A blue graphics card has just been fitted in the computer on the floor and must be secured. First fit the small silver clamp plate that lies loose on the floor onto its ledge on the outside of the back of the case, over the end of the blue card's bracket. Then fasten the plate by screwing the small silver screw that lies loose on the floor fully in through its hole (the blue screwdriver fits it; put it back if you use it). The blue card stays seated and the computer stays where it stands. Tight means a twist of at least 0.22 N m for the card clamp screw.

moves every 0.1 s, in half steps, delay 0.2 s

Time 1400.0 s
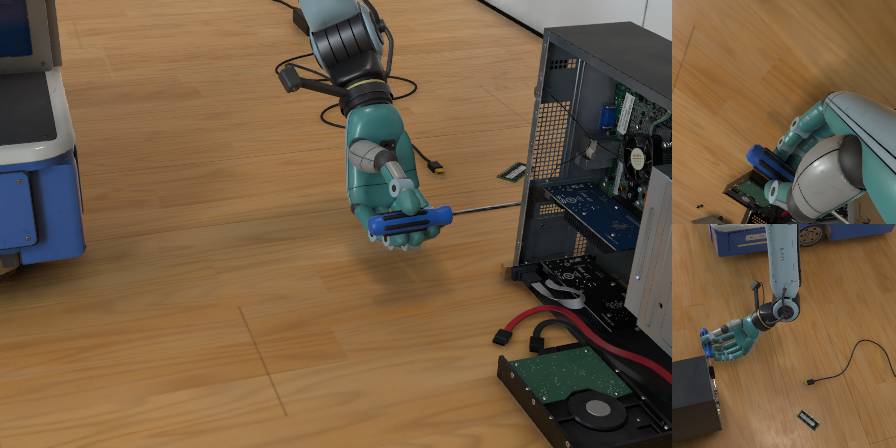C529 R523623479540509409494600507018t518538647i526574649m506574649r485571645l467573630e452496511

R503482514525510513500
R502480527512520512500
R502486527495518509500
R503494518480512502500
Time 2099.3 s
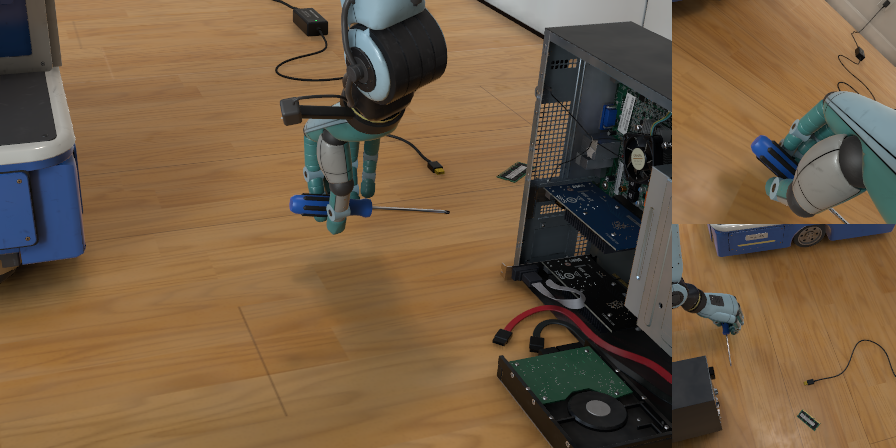C529 R503627488501600502468499595011t518541648i525570649m505570649r486571645l468574630e475470464

R497518501500506493500
R497534501500508488500
R497548501500508488500i501499500
R498550499
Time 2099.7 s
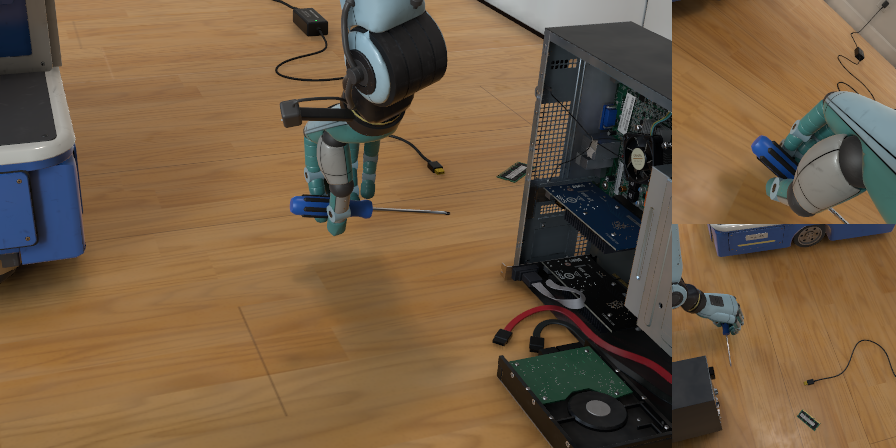C529 R503628489502600502469499595011t518541648i524570649m505570649r486571645l468574630e474471464

R500546500
R498540499501502498500
R500532500
R498526499
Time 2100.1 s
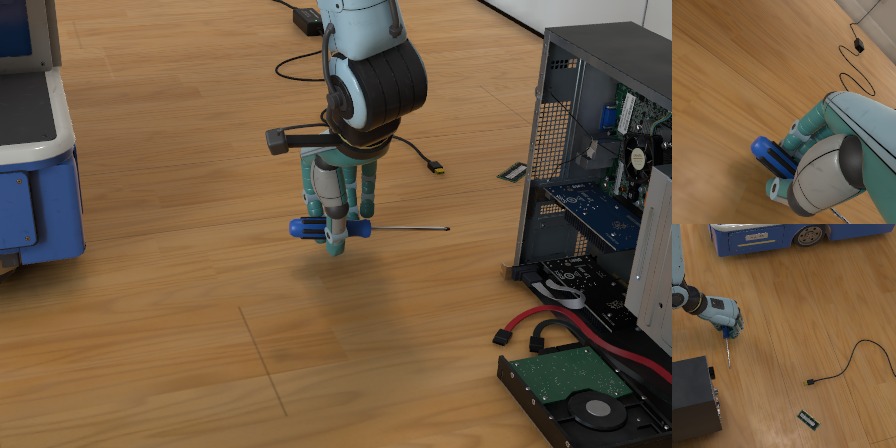C529 R503636489506600502472500596011t518541648i525570649m505570649r486571645l468574630e472478464

R500516500
R500510500t500500499i500501499m500501500r499501500l500501500
Rt500498499i500503499m500503500r499502500l500502500
Rl500502500
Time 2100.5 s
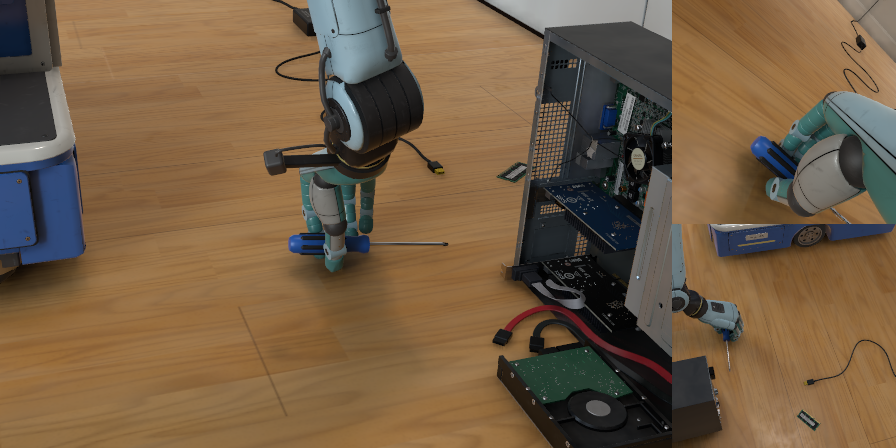C529 R502640489506600502473499596011t518541648i525570649m505570649r486571645l468574630e470482464

Rt501497500
Rt501496501i500503501m500502500r500503500l500503500
Rt501495501m500503500r500504500l500503500
Ri500502500l500503500
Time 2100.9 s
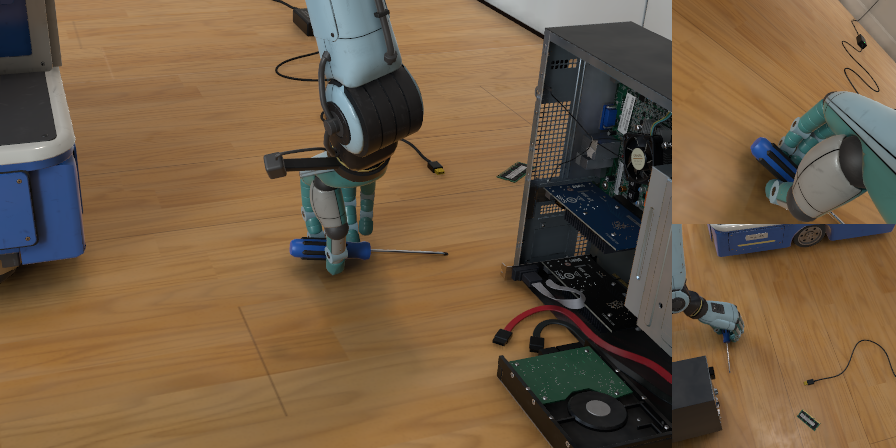C529 R503640489507600502473500596017t518538647i525573649m505573649r485573645l467576630e470482464

Rt500494500i500504500m500505500r500504500l500504500
Rt499497500m500503500
Rt499499500
Rm500501500r500501500l500502500
